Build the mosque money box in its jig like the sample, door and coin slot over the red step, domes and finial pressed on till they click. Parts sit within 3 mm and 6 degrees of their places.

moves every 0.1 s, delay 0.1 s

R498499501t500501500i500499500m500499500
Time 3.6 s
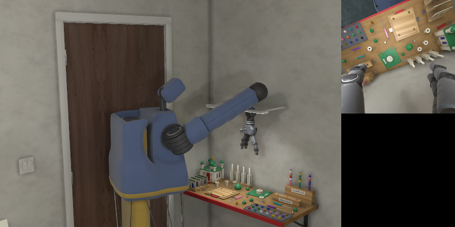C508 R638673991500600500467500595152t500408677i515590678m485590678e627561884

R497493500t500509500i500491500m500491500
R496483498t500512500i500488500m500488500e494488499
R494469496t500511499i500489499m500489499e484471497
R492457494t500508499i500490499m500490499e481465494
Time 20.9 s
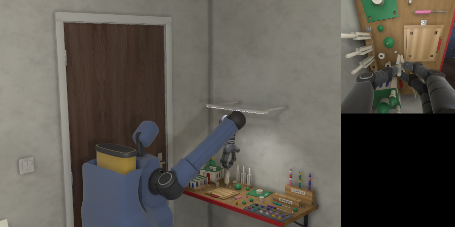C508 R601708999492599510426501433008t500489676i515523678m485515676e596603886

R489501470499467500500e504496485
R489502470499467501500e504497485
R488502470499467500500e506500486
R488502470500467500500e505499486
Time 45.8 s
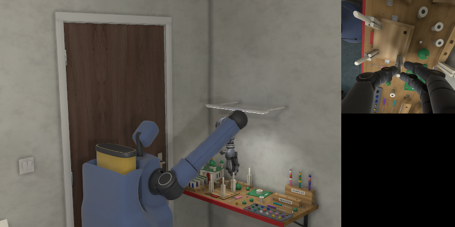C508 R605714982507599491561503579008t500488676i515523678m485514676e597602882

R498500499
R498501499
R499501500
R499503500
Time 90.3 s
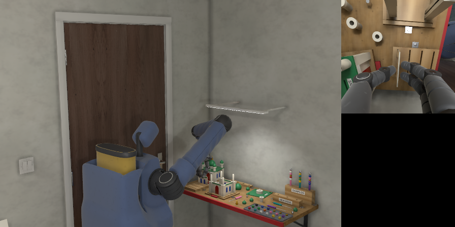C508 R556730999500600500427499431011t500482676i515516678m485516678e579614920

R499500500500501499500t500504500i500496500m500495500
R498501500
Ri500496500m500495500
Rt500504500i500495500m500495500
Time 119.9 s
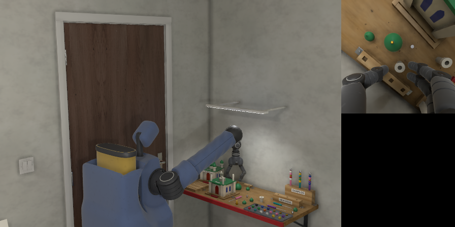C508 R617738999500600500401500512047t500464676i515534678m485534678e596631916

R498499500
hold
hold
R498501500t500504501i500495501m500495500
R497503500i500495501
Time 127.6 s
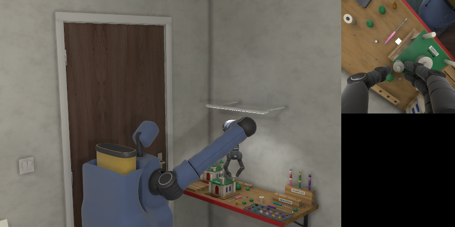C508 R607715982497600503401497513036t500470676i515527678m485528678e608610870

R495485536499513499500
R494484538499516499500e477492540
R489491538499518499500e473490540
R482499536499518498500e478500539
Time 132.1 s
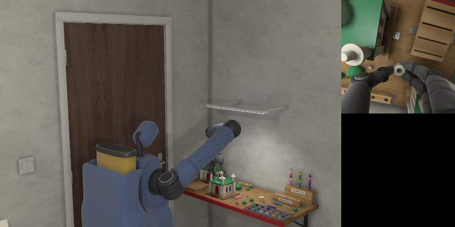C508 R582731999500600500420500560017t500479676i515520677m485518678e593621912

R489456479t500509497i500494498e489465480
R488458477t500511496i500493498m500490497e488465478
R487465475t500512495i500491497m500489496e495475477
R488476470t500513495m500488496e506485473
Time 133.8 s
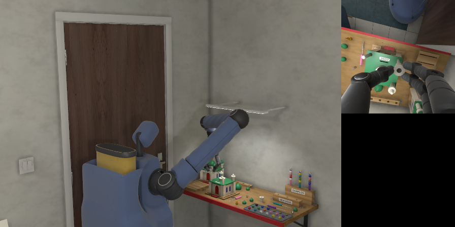C508 R569705981499600502420498560017t500479676i515520677m485518678e598599874

hold
R498501500
hold
R498501500
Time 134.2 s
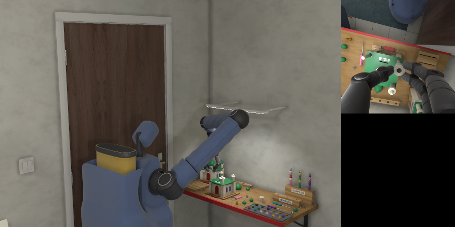C508 R569706981499600502420498560017t500479676i515520677m485518678e598599874

R499502500
R499504500
R499508500
R499513500
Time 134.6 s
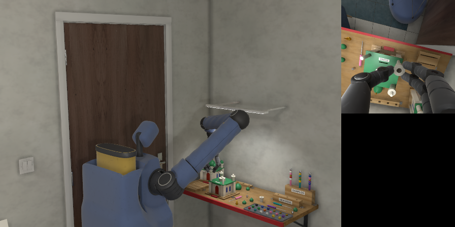C508 R569708981499600502420498560017t500479676i515520677m485518678e599600875

R499517500
R499518500
R499516500e505508504
R499513499
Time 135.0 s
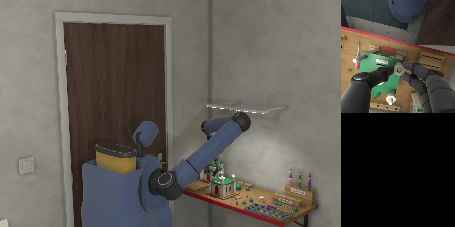C508 R569715981499600502420498560017t500479676i515520677m485518678e601604877

R498507499
R499502500
Rt500510497i500494498m500491497
Rt500509497m500492497
Rt500507498i500495499m500493498
R499499500t500502499i500498499m500498499
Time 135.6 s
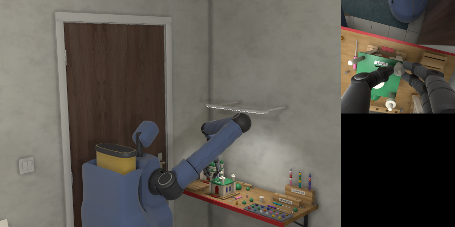C508 R569718981499600502420498560018t500479676i515520677m485518678e602605877

R499498500t500499500i500501500m500501500
R499497500t500498500i500502500m500502500
R498496500t500497500i500503500m500503500
R499490500t500496500i500504500m500504500
R500484499t500488500i500513500m500515500
R501475498i500511500m500513500
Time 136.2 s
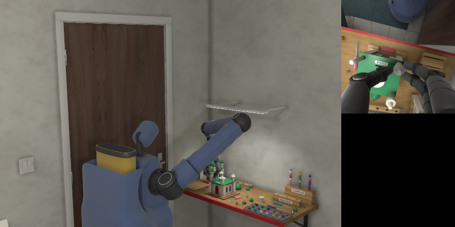C508 R569716981499600502420498560024t500476676i515523677m485521678e602605877

R505470496
R517475491499500499500e496489486
R528487485e502494481
R538500480e510503477
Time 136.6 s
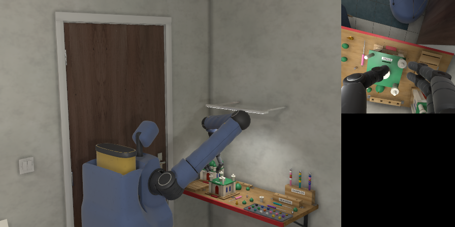C508 R573706979499600502420498560046t500465676i515534678m485534678e600600872

R543510477e516510475
R546515475e518513474
R547515475e517514474
R547514475e516514476
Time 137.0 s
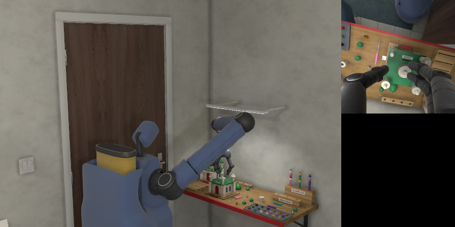C508 R591709970499600502420498560047t500465676i515534678m485534678e605602861

R546514476e514513478
R541513478e512512481
R536513480499500499500e510512485
R534515482e510512489
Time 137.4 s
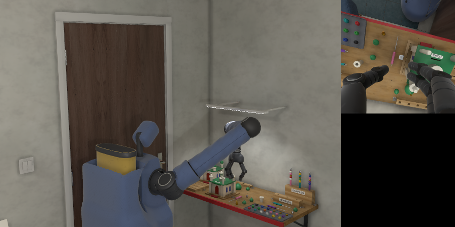C508 R611716960499600501420498560047t500465676i515534678m485534678e611608850

R533518483499500499500e510513491
R536520481e511515489
R540521478e511517486
R543522477e511517485
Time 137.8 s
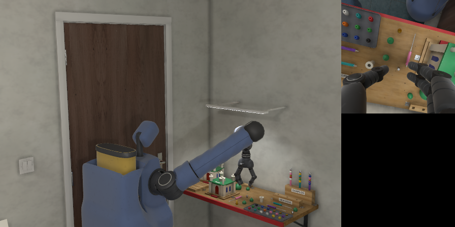C508 R626724952499600500420499560047t500465676i515534678m485534678e615613845

R542522477
R536519480
R528515484
R517511490
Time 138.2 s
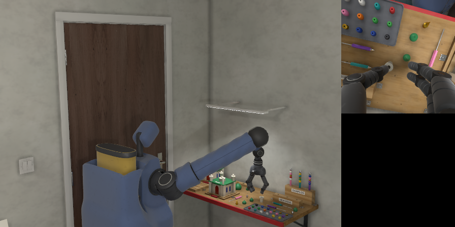C508 R644733942499600500420499560047t500465676i515534678m485534678e620619838

R508510495
R502506498
hold
hold
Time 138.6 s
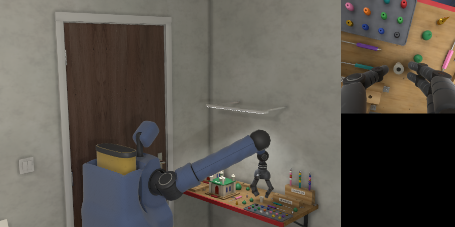C508 R649738939499600500420499560047t500465676i515534678m485534678e621623837

hold
hold
R499498501
hold
hold
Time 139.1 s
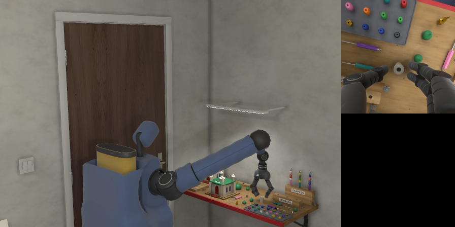C508 R649738939500600500420500560047t500465676i515534678m485534678e621622837

R498498500
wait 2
R499500501t500504501i500496501m500495500
R500503501
R501506501t500505500i500496500m500495500
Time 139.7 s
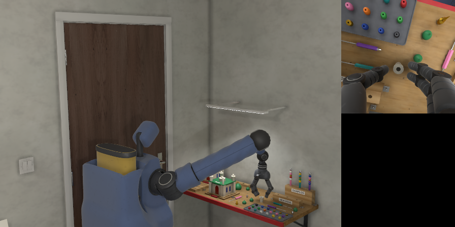C508 R649738940500600500420500560046t500466676i515534678m485534678e621623837

R501507501t500506500i500495500m500495500
R500506501t500506500i500494500m500495500
R498505500t500506500m500495500
R498502500t500506500i500495500m500495500e504508501
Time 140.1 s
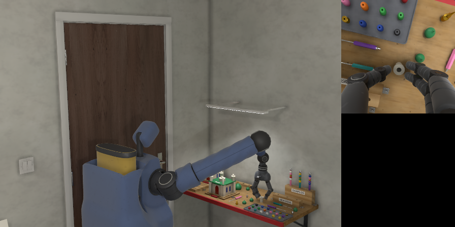C508 R650742940500600500420500560032t500473677i515528678m485527678e622624838

Rt500506500i500494500m500495500e503506501
Rt500506500m500495500
Rt500506500i500495500m500495500
Rt500502500i500499500m500499500
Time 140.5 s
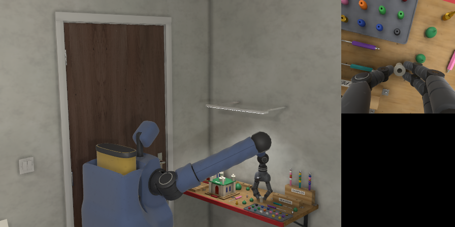C508 R650743940500600500420500560020t500479677i515522679m485522678e623626838

Rt500506497i500495498m500496498
R499496500t500512495i500490497m500492497e503506500
R499493500t500515493i500487495m500488496e504508499
R499491500m500489496e502505500
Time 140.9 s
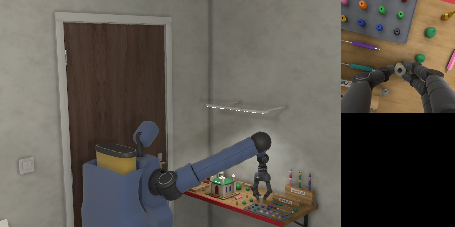C508 R650742940500600500420500560018t500481677i515521678m485520678e623626838

R498489500t500514494i500487495m500489496e500501501
R498489500
R499490500
hold
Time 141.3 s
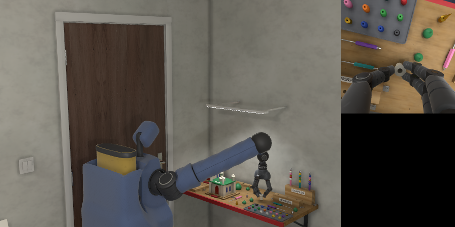C508 R650738940500600500420500560016t500482676i515521678m485520678e623626837

hold
hold
hold
R494494501
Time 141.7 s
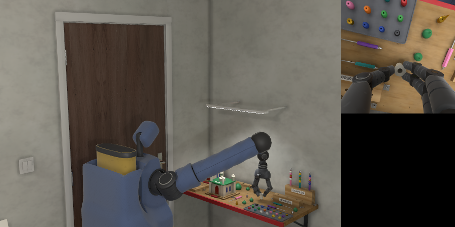C508 R650738940500600500420500560016t500482676i515521678m485520678e623626837

R489489502
R480483506
R472480509
R462476513e493487508
